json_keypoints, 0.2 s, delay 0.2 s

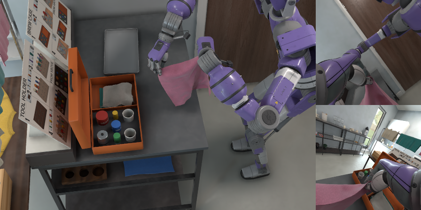R 587 67 1041, 2 25 -97, 75 64 18, 0, tips 14 42 124, 20 50 126, 4 48 126, -12 47 122. L 394 75 1149, -2 -41 -91, 8 91 -41, 0, tips 15 -41 125, 18 -52 126, 4 -50 125, -12 -47 121. Base. Camera 718 1292 2507, -6 -58 -81, -99 12 -2
{"right": {"points": [585.4, 36.8, 1157.5, 579.8, 60.6, 1039.6, 594.8, 73.3, 1043.1], "thumb": [14.1, 41.6, 124.4], "index": [20.3, 50.2, 125.6], "middle": [4.1, 48.1, 125.6], "ring": [-12.4, 47.4, 121.8]}, "left": {"points": [397.3, 124.1, 1258.5, 395.3, 84.3, 1144.9, 393.6, 66.1, 1153.1], "thumb": [14.8, -41.0, 125.4], "index": [17.8, -51.5, 125.8], "middle": [4.2, -49.8, 125.4], "ring": [-12.3, -46.7, 121.4]}, "base": [0.0, 0.0, 0.000]}

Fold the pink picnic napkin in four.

{"right": {"points": [589.7, 48.4, 1182.4, 586.1, 62.6, 1062.8, 597.6, 78.6, 1066.1], "thumb": [17.0, 62.9, 115.4], "index": [19.6, 37.6, 119.8], "middle": [4.7, 41.0, 122.1], "ring": [-12.4, 47.9, 121.8]}, "left": {"points": [372.4, 116.2, 1244.0, 381.9, 85.4, 1127.9, 380.4, 66.6, 1134.5], "thumb": [17.7, -64.6, 115.3], "index": [19.3, -37.0, 120.1], "middle": [4.6, -44.5, 122.6], "ring": [-12.3, -47.1, 121.1]}}
